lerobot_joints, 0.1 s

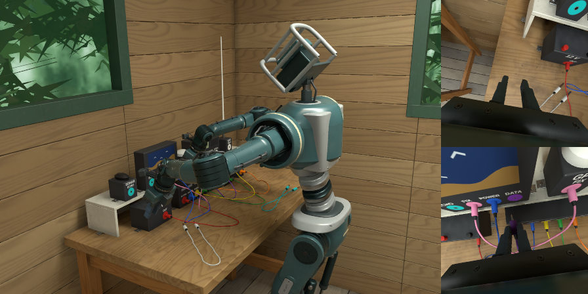R joints 85 10 -94 80 57 -73 71, 578 21 996, 50 5 -87, 9 -100 0, 13. L joints 58 89 -74 120 62 -52 41, 437 401 977, 50 0 -87, 1 -100 0, 27. Torso joints 463. Base. Camera -493 1345 1559, 53 -80 -26, -84 -55 -3
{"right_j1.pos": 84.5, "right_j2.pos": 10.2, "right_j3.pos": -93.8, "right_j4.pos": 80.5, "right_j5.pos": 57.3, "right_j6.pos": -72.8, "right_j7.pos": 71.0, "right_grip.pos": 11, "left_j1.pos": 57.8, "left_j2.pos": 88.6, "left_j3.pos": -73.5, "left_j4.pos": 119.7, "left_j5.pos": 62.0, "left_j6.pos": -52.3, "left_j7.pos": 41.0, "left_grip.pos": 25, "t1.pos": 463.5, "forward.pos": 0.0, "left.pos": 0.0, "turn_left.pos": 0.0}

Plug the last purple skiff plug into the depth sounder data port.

{"right_j1.pos": 83.3, "right_j2.pos": 7.0, "right_j3.pos": -93.6, "right_j4.pos": 72.7, "right_j5.pos": 56.6, "right_j6.pos": -72.6, "right_j7.pos": 71.8, "right_grip.pos": 0, "left_j1.pos": 57.8, "left_j2.pos": 88.7, "left_j3.pos": -73.5, "left_j4.pos": 119.7, "left_j5.pos": 62.0, "left_j6.pos": -52.2, "left_j7.pos": 41.0, "left_grip.pos": 25, "t1.pos": 463.5, "forward.pos": 0.2, "left.pos": 0.0, "turn_left.pos": 0.0}
